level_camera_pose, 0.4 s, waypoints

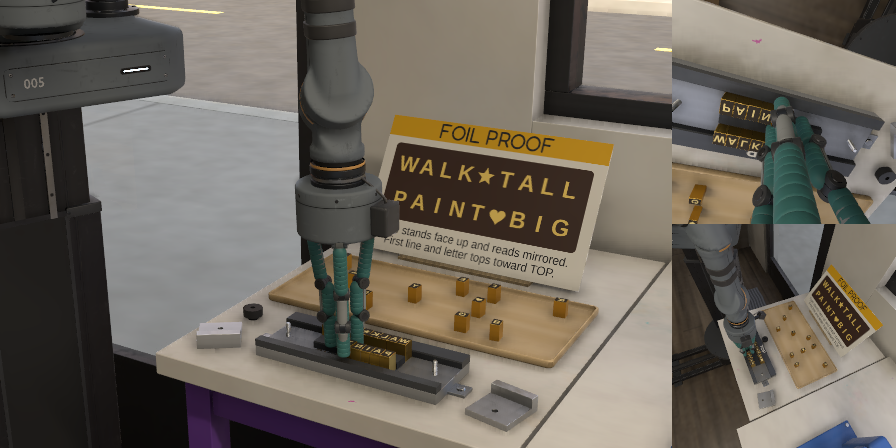R 5 546 1117, 3 100 -1, -88 2 -48, 20. Camera 587, 0 34 94, 100 1 0
R501636529503600499412502452020

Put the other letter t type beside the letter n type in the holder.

R502637529503600498412502452015
